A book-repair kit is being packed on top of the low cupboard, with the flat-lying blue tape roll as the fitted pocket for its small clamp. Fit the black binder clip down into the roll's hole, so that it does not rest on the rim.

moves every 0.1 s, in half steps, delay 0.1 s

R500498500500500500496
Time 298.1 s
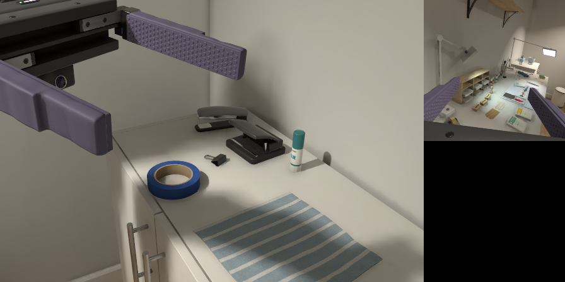C529 R494529316581511443442501418128

R499500515501500502500
R500502539504500505489
R500506566507500508500
R502512589508500510481
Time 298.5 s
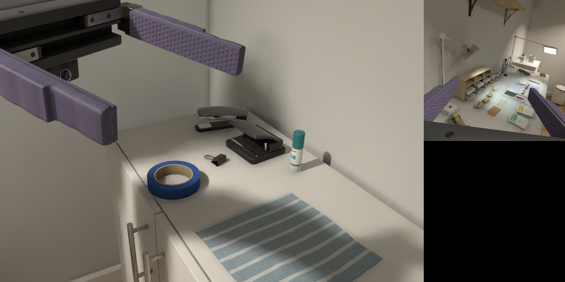C529 R494530326580516443442502419117

R501518604509500512500
R500524607509500512490
R499526603509500512500
R499532603509500512492
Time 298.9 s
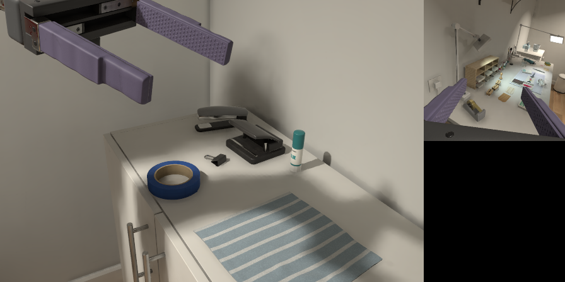C529 R494535346579525443441501419102

R499534603509500512500
R498536601508500510493
R498538601508500510500
R498540601508500510493
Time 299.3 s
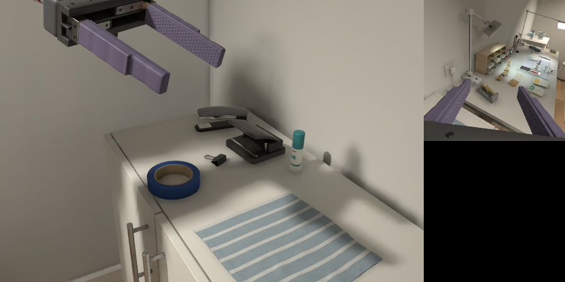C529 R493543367576534445441502419087

R499542599506500510500
R499544597506498510493
R497546598508498510500
R497546598508500510492
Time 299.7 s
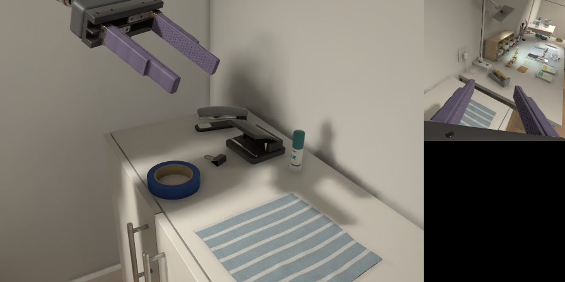C529 R493553391573543447441501420068

R499548597509500512500
R499550597509500512493
R498550595508500510500
R498552595508500510500
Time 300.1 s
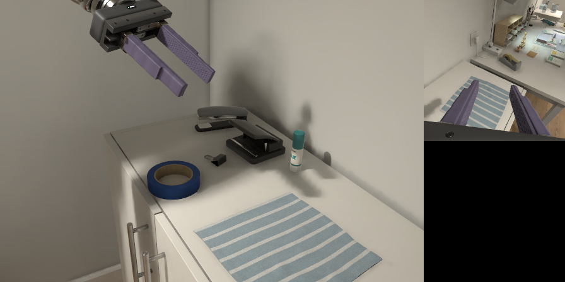C529 R492564411569551448440501420058

R497554593508498510500
R497556593508498510500
R499556592508500510500
R499558592509500512500
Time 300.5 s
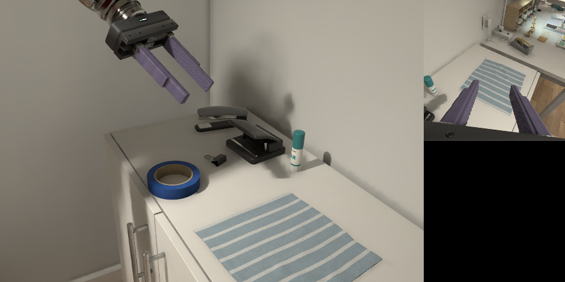C529 R492575428565558451440501420058

R498560591509500512500
R499562588511498511500
R501564587511498511500
R503566587511500513500
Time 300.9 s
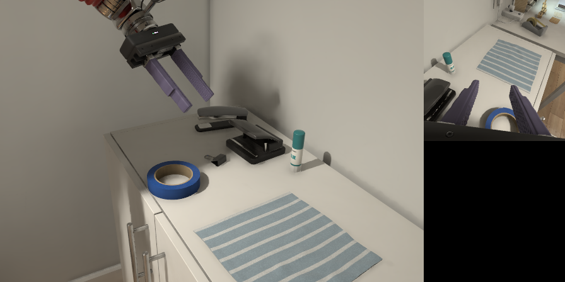C529 R492590449559567455439500421058

R504572582512500515500
R505574580513498517500
R507574568513500517500
R509570552515500516500
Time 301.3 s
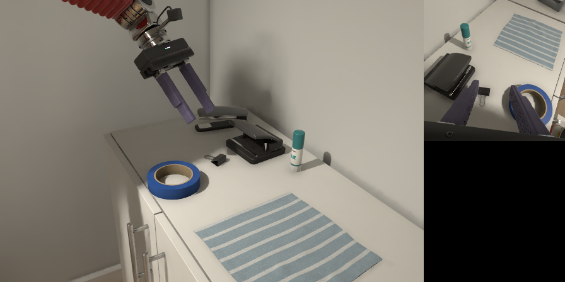C529 R493605463551576460439500421058

R511556530514500514500
R511540511511498513500
R507524502508500510500
hold
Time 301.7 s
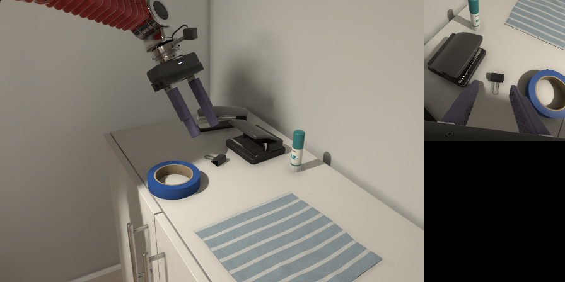C529 R495615467543583466438500421058

R500498500
hold
hold
hold
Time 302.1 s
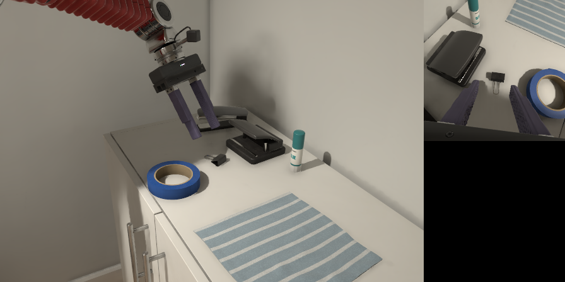C529 R495615467543583466438500421058

hold
R498496501
hold
hold
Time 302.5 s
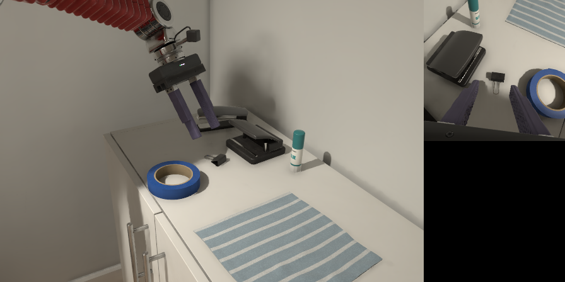C529 R495614467543583466438500421058

R500498496
R508510486
R515524477
R521538471
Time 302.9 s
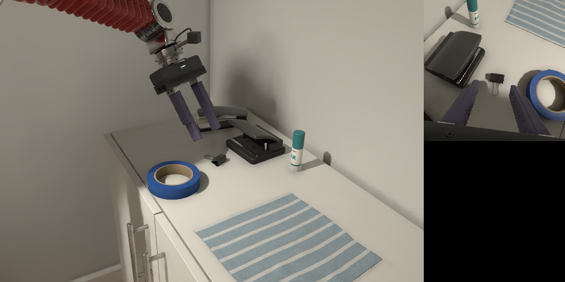C529 R496617465543583466438500421058

R525542469499498498489
R523540476
R518532485
R513520489
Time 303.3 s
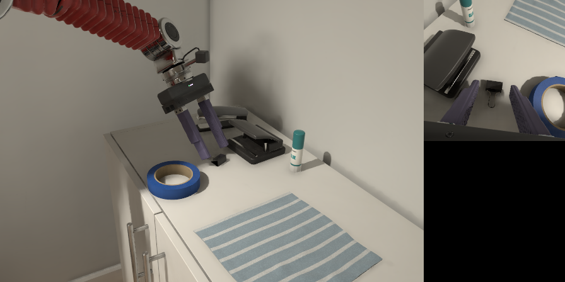C529 R501626460544583466439500421050

R508512493
R503506497
hold
hold
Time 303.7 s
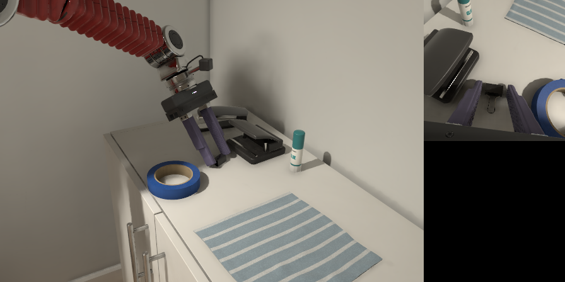C529 R502628459544583466439500421047

R499496498500500500479
hold
hold
hold
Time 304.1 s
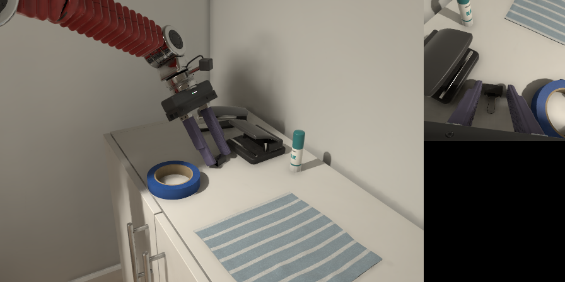C529 R502628459544583466439500421036

hold
hold
hold
R498498501500500500494
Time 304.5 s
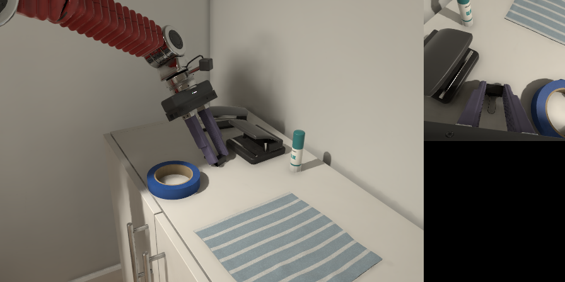C529 R502628459544583466439500421031

hold
hold
hold
R499476498
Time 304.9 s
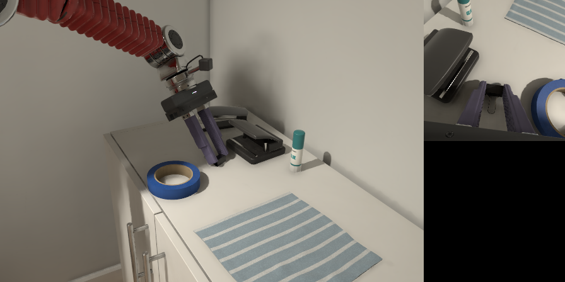C529 R502628459544583466439500421031

R495454493500498500500
R483430483500488500500
R469424469500476500500
R454436453500470500500
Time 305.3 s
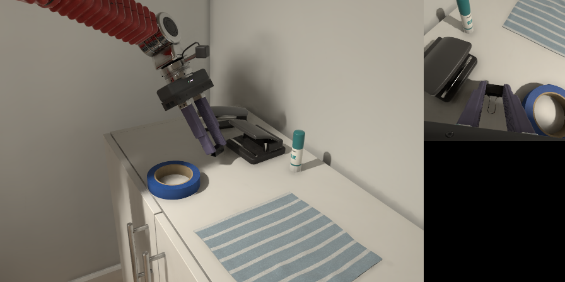C529 R499616456547583470447500415031

R443460440499470503500
R436482434498470501500
R436498433500470500500
R444514442501472502500
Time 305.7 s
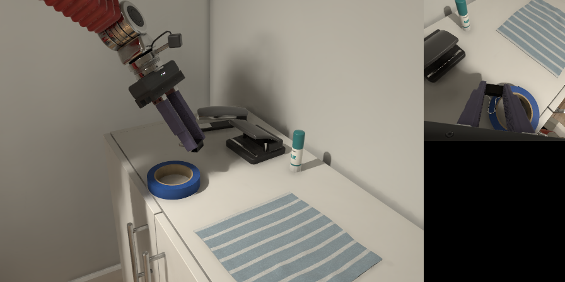C529 R486611443553583482467501406031

R458522456499474503500
R475526475498480501500
R488524490500486500500
R495514498500492500500
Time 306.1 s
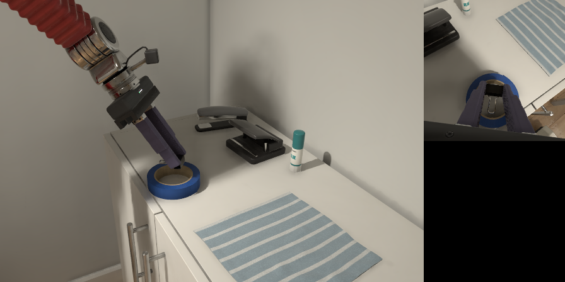C529 R480617437555583490482500402031

hold
hold
R500496500
hold
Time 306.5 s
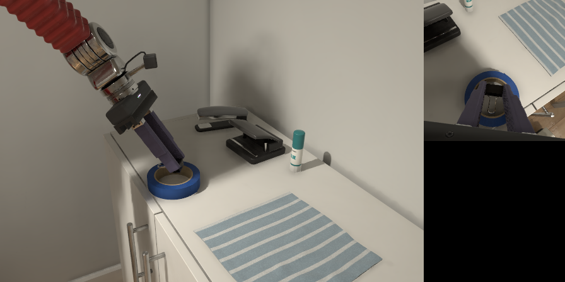C529 R480617437555583491483500401031

hold
R500508500
R500520500
R500528500
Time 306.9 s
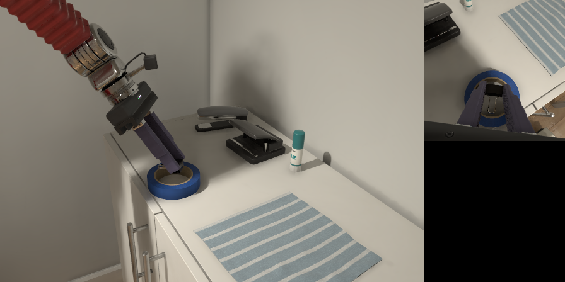C529 R480620437555583491483500401031

R500530500
R500530500
R500526500
R497518499
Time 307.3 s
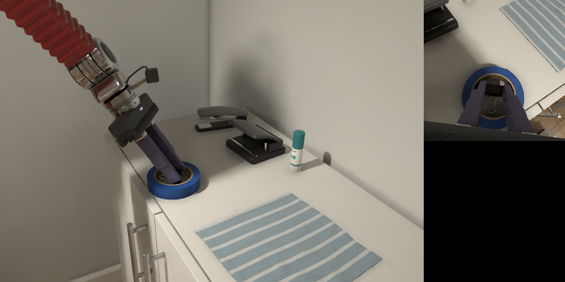C529 R480626437555583491483500401031

R498510501
R500504500
R500500500
hold
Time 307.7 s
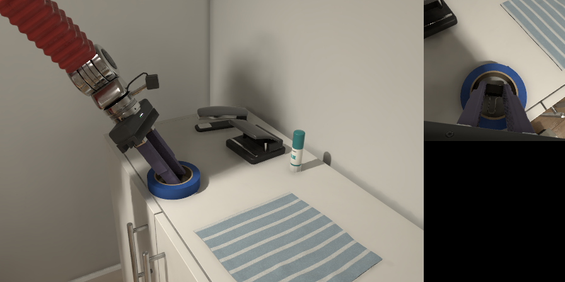C529 R480628437555583491483500401031

hold
R500498500500500500515
R500498500500500500504
R499492498
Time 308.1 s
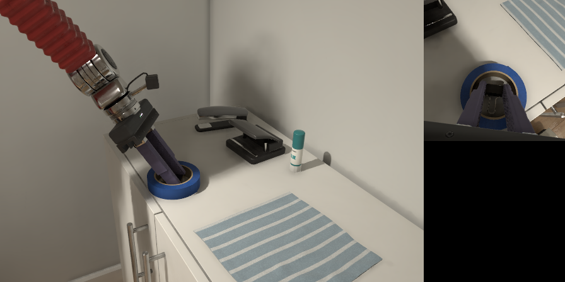C529 R480628437555583491483500401031

R499482498
R498466501
R496452501
R492436501500500500521
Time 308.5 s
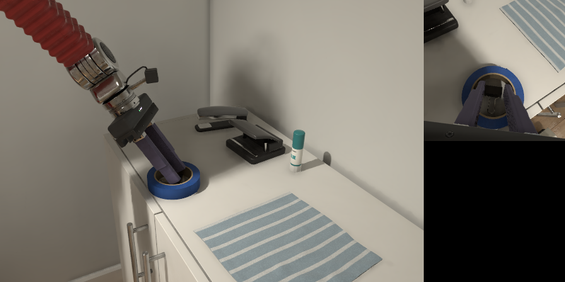C529 R480622437555583491483500401035

R484426502
R474420504
R467422504
R464430505
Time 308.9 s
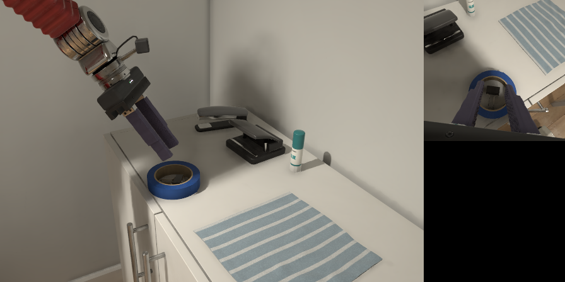C529 R474604438555583491483500401053

R466444507
R475464503
R487484501
hold
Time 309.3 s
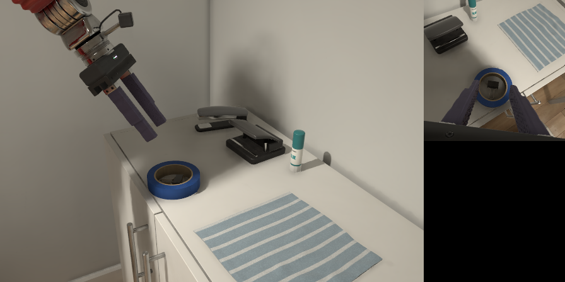C529 R470598438555583491483500401056

hold
hold
hold
hold
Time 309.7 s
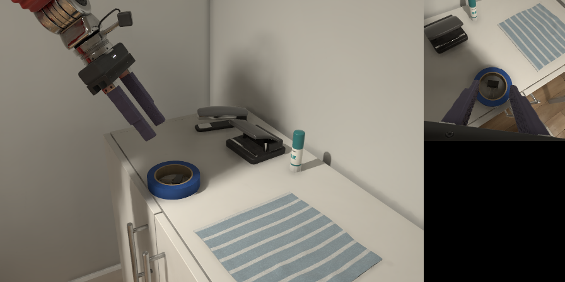C529 R470598438555583491483500401056

hold
hold
hold
hold
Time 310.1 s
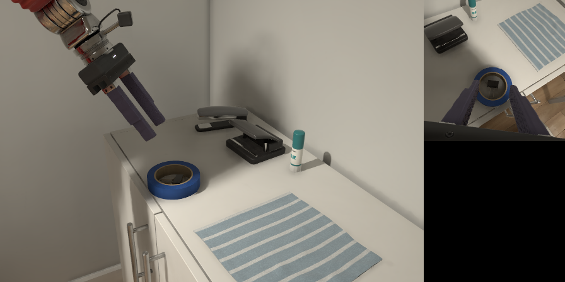C529 R470598438555583491483500401056

hold
hold
hold
hold
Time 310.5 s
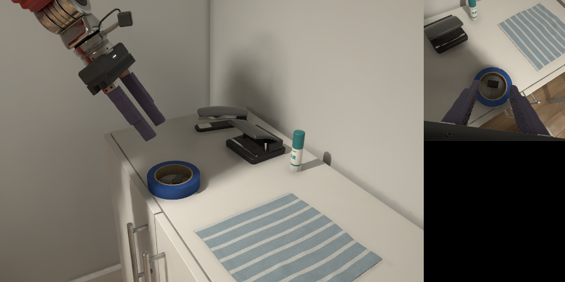C529 R470598438555583491483500401056

hold
hold
hold
hold
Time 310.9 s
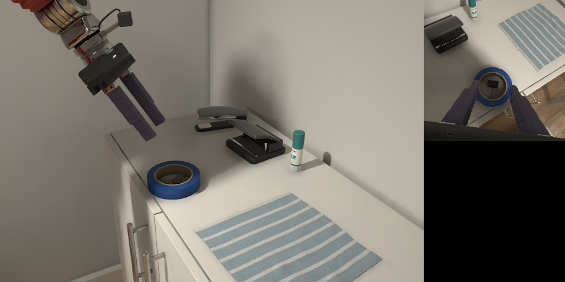C529 R470598438555583491483500401056

done
